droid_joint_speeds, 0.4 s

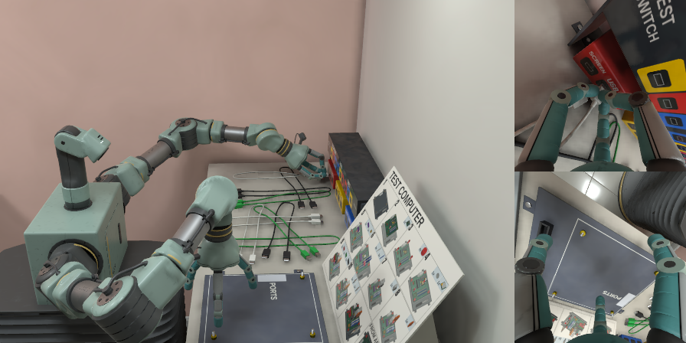R joints 123 53 -89 111 -113 138 100, 388 -271 84, 0 0 -100, 0 100 0, 142, tips 0 -82 147, 71 41 147, -71 41 147. L joints 115 59 -116 76 -108 42 11, 712 474 32, 82 0 -57, 57 -6 82, 4, tips 0 5 141, 12 -3 144, -13 0 143. Torso joints 83. Base. Camera 445 -1233 805, 2 91 -41, 100 -3 0

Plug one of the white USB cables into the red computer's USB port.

[0.00, 0.00, 0.00, -0.01, 0.00, 0.00, 0.00, 0.00, 0.000, 0.000, 0.000, 0.000, 0.000, 0.000, 0.000, 0.000, 0.000, -0.03, -0.04, 0.02, -0.08, 0.05, -0.01, -0.05, 0.94, 0.000, 0.002, 0.002, 0.000, 0.000, 0.000, 0.000, 0.000, 0.000, 0.000, 0.000, 0.000, 0.000]
